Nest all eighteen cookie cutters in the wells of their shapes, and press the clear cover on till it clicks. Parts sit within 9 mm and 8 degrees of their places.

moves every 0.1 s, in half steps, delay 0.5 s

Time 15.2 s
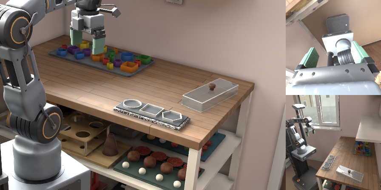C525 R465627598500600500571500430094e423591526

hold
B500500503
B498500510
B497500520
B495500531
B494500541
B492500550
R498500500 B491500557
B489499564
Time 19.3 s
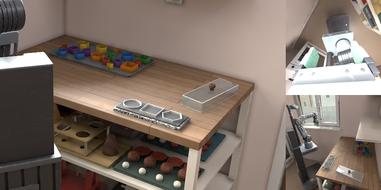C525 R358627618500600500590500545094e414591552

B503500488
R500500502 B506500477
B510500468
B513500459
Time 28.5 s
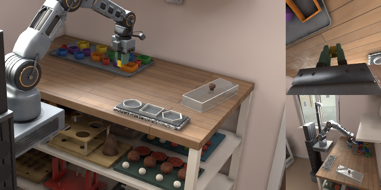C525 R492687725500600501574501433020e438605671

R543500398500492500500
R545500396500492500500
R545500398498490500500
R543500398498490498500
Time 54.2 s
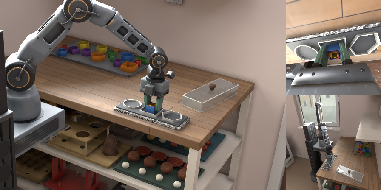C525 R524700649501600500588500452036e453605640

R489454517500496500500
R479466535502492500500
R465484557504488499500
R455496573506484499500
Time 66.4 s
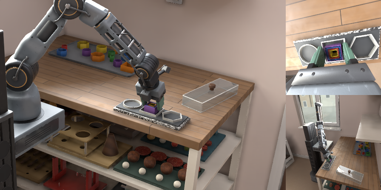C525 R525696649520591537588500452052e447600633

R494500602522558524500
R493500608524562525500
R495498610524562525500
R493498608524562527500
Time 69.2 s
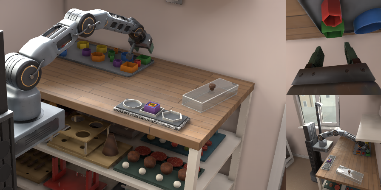C525 R517690786532570564409504541060e449636690

R501514496
R501528494500498500500
R501538496
R502536498500500500495
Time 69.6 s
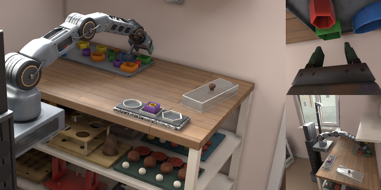C525 R517692788532569564410500544060e449640692

R500528500
R500516500500500500495
hold
R500500500500500500495
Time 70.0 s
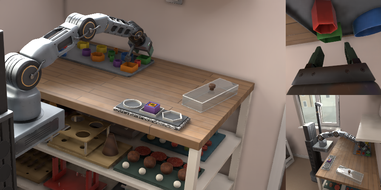C525 R517695788532569565410500544060e449640692

R500498500500500500495
R500500500500500500495
hold
R500500500500500500495
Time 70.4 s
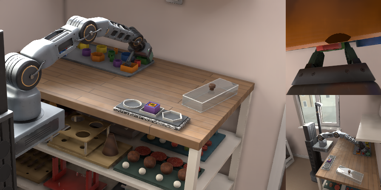C525 R518701787532570565410500544058e450643692

hold
R500500500500500500504
hold
R500496500
R500478500
R500458498
R499448488
R500452473
R503456448
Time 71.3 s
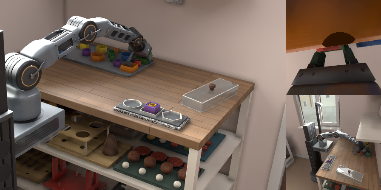C525 R518701787532569565410500544052e450643692

R505462427
R506470407
R506478396498502502500
R507488392
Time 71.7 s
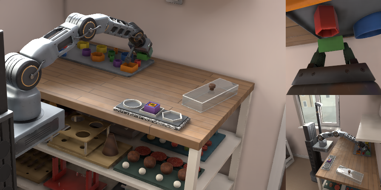C525 R517694786532569565410500544052e449638691

R507496390
R507502390
R507502390498502500500
R507502390
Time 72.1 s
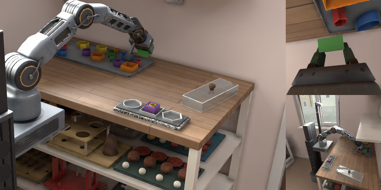C525 R518685772532569565410500544052e448622682

R505502390
R505502392
R507502392
R507502392500502500500
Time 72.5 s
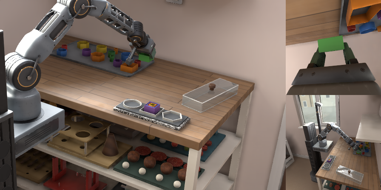C525 R519684749532569565410499545052e446610669

R507500392
R507500392
R507502392
R507502392
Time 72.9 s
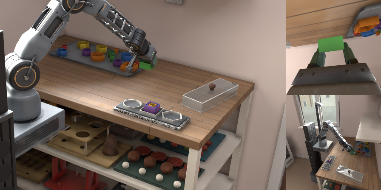C525 R520684726533569564411500545052e443603658

R507502392500502502500
R507500392
R507500392
R507500392
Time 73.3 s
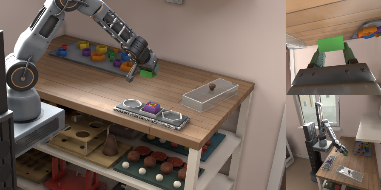C525 R522684703534569564411500546052e441598648

R506502396
R507504408498502500500
R506508425
R503512446
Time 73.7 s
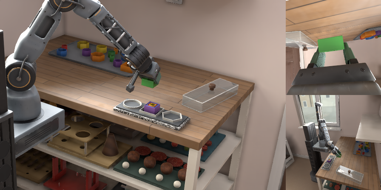C525 R523684680534569564412500547052e440597639

R503516467500500500500
R503512485
R501506494
hold
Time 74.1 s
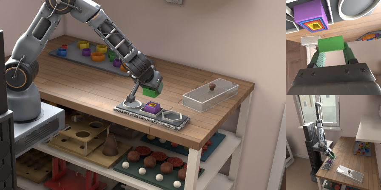C525 R524684658534569564412500547052e441597631

hold
hold
R502508498
R501516496
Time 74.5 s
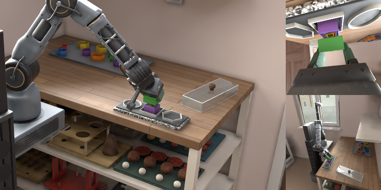C525 R525687649534569563412500548052e443598628

R502526498
R500532500
R500534500
R500530500
R500522500
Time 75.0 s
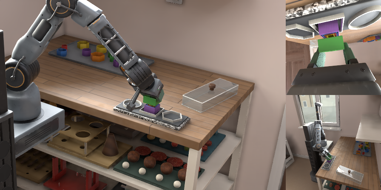C525 R524687649534569563412500548052e443598628

R500512500
R500504500
hold
hold
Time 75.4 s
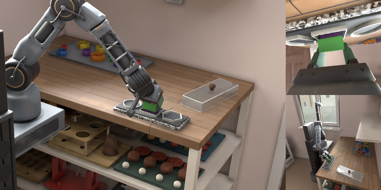C525 R525694649534569563412500548052e447601627

R500502500500500500510
R500502500500500500508
hold
hold
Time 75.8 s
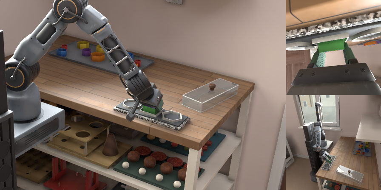C525 R525697649535569563412500548052e449602627

hold
hold
R500488500
R500468500
R499456506498498500508
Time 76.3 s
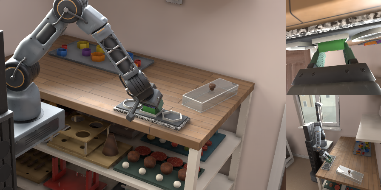C525 R525697649535569563412501548052e449602627

R496462517493496497500
R492478537489490494500
R488492558482482492500
R484500577475474489500
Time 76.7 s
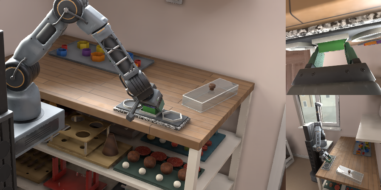C525 R525696649535569563412500548060e449602627

R479502591470470486500
R477502599468466486500
R477502601468464486500
R480500603471462488500
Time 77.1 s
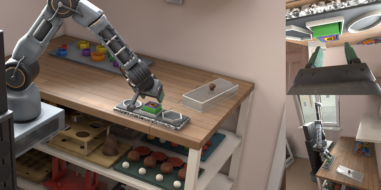C525 R524689652534571561411504545060e443598629

R477500601471462490500
R477502601472462492500
R479502601474462493500
R479502601474460495500
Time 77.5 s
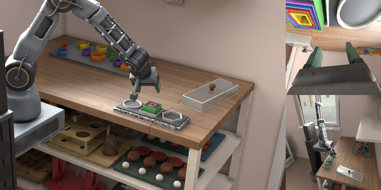C525 R520689671528581552404519522068e440596638

R477500601474458495500
R477500601475458497500
R477502601475458499500
R479502601475458499500
